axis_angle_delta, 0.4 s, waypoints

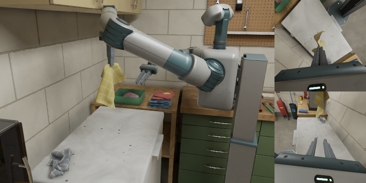R 557 -141 253, 15 85 -50, 99 -17 1, 29. L 586 189 438, -1 0 -100, -94 34 1, 2. Base. Camera -35 1243 665, 38 -87 -30, -91 -40 1

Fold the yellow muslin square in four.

right position: 0.0 0.0 0.0; rotation: -0.97 0.22 0.12 0.1
left position: 0.6 -1.8 0.0; rotation: 0.03 -0.08 -1.00 5.0; gripper: 0.4
base: 0.0 0.0 0.0
